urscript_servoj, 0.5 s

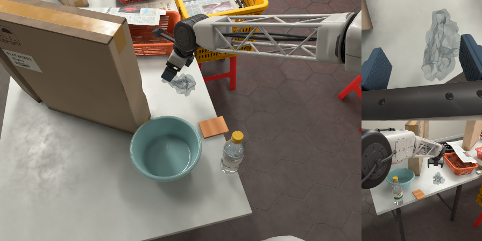R joints 11 40 25 49 15 42 149, 1218 -191 899, 44 9 -90, 20 -98 0, 94. Camera 831 368 1597, 30 -45 -84, -87 -49 -4
servoj([0.1839, 0.7003, 0.4402, 0.8508, 0.2537, 0.7342, 2.6017])
rq_move(0)

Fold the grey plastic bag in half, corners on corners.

servoj([0.1915, 0.7796, 0.3747, 0.8312, 0.0473, 1.0315, 2.8544])
